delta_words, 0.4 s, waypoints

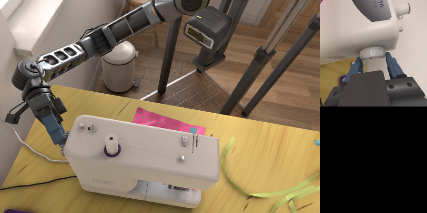R -181 581 260, 57 13 -81, -1 -99 -16, 61. Camera 1582, 10 83 55, 99 -12 0

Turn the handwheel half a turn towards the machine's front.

R right 3 up 1 near 1 tipnear 3 open 17
